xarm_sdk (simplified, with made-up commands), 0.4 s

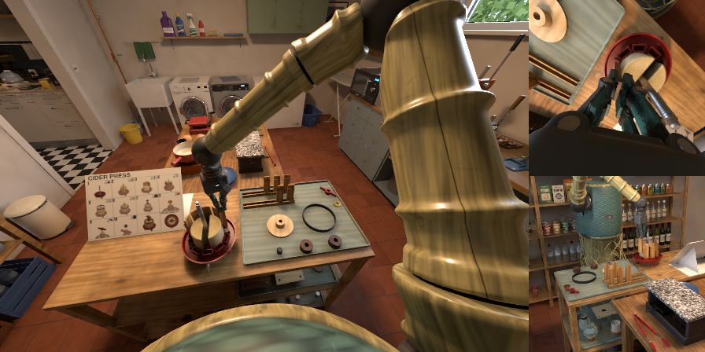R 592 92 238, 0 1 -100, -33 94 1, 8. Base. Head -8 40. Camera 135 -12 743, 76 -11 -64, -14 -99 0
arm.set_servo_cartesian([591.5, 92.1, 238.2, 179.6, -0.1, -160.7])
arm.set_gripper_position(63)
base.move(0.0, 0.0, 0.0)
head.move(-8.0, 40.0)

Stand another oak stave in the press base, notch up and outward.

arm.set_servo_cartesian([592.2, 91.1, 217.9, 179.6, 0.1, -160.9])
arm.set_gripper_position(3)
head.move(-7.8, 40.0)
